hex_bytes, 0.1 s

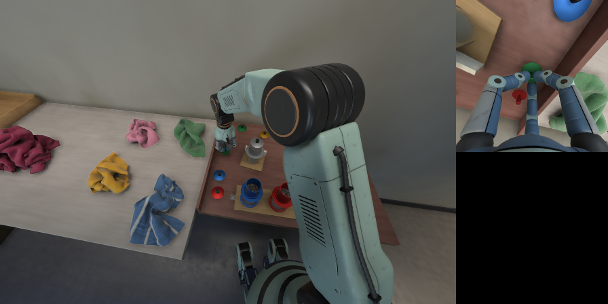R -13 572 452, 1 100 0, -97 1 25, 7, tips 0 -12 146, 9 6 146, -10 6 145. Base. Camera 1426, 0 80 60, 100 0 0

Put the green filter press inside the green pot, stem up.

8247C46FD800800800FFF800800800800800800800800800800800800
